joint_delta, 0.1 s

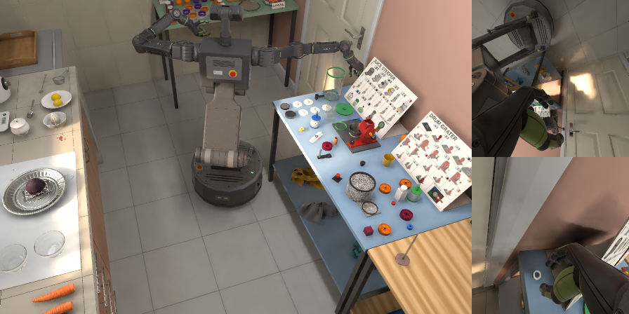R joints 70 31 82 60 -79 -62 22, 292 -797 86, 0 0 -100, -31 -95 0, 35, tips 15 22 124, 23 72 125, 7 72 125, -10 40 66, -21 39 59. L joints 70 77 -55 118 135 -65 167, 401 165 298, 42 -91 -2, 47 19 86, 61, tips 15 -9 124, 24 -84 125, 6 -85 125, -10 -40 66, -22 -39 60. Torso joints 344. Base. Camera -1928 -270 1569, 69 7 -72, 11 -99 0

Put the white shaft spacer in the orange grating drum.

R482512511473506514515501t500500501i500500500m500500501r500500500l500500500 L500500500500500500500499t500500500i500499500m500499500r500500500l500500500 B500500500
